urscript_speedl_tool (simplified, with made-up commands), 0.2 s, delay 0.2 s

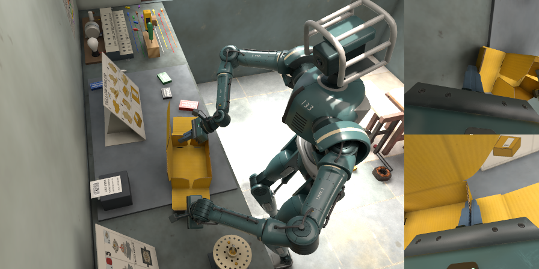R -72 1080 946, -82 56 -8, -8 2 100, 2. L -32 1098 596, -26 87 42, -5 -45 89, 0. Base. Camera 1148, 1 74 67, 100 -2 0

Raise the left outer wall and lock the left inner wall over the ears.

right: speedl(in_tool([0.000, 0.000, 0.000, 0.00, 0.00, 0.00]), a=5)
right: rq_move(255)
left: speedl(in_tool([0.010, 0.062, -0.042, -0.44, 0.02, -0.08]), a=5)
left: rq_move(255)
set_base([0.000, -0.001, -0.01])
